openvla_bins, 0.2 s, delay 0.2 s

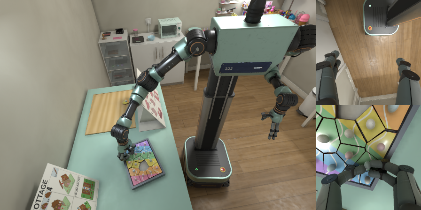R -181 310 1004, 6 72 69, -69 53 -50, 5, tips 0 -14 129, 12 11 131, -12 7 130. L 683 141 1024, 2 72 70, 10 -69 71, 126, tips 0 75 145, 12 -74 147, -12 -74 147. Base. Camera 930, -5 -72 -69

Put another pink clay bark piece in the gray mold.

129 129 128 128 128 128 16 128 124 129 128 133 130 128 129 128 128 128 128 128 128 128 255 128 128 128 128 128 128 128 128 128 128 128 128
